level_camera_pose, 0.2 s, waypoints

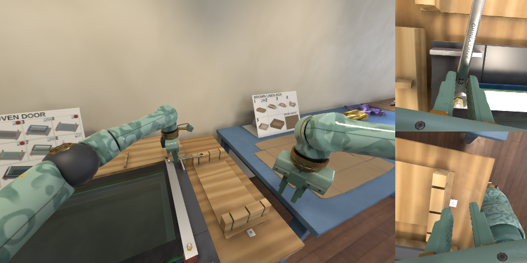R 263 349 241, 0 100 0, 69 0 -72, 24. L -99 406 462, 8 100 3, 18 1 -98, 16. Base. Head 0 30. Camera 536, 0 50 87, 100 0 0
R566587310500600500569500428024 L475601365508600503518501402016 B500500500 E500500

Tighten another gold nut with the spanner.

L475601365508600502507501400000
